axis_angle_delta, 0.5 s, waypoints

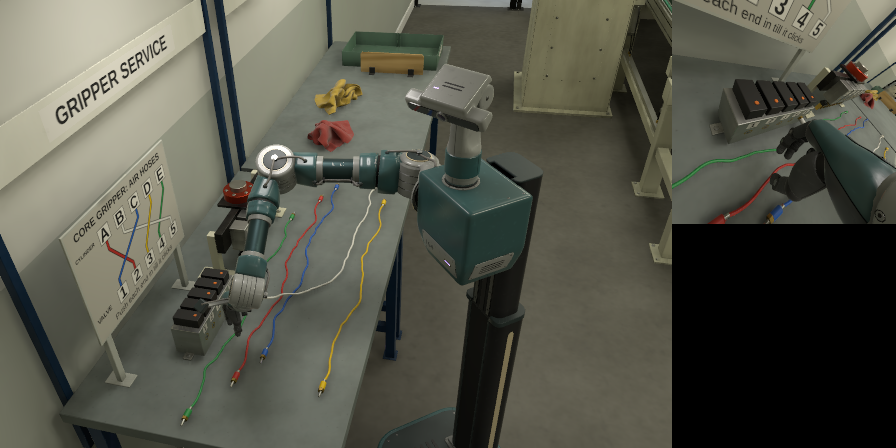R 555 -203 89, 5 -1 -100, -2 -100 1, 29, tips 15 25 124, 24 69 125, 6 69 125, -10 40 66, -21 39 60. Base. Camera 722 897 1164, -31 -75 -58, -91 41 -4

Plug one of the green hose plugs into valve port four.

position: 12.4 9.7 -0.8; rotation: 0.00 -0.04 1.00 32.0; gripper: 2.9; thumb: 0.0 0.0 0.0; index: 0.0 0.0 0.0; middle: 0.0 0.0 0.0; ring: 0.0 0.0 0.0; little: 0.0 0.1 0.0
base: 0.0 0.0 0.0
